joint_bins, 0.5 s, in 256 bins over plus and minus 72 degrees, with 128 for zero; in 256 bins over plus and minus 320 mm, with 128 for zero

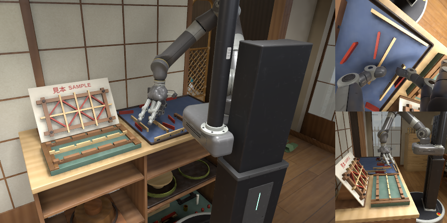R joints 29 46 58 125 -64 49 -79, 448 172 877, -7 8 -99, -64 76 11, 21, tips 0 -23 157, 30 125 157, 0 21 160, -30 125 157. Torso joints 777. Base. Camera -650 575 1432, 84 -36 -41, -38 -93 3

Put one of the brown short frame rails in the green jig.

164 122 126 137 136 118 130 36 128 128 128 128 128 128 128 128 128 128 128 128 128 128 128 128
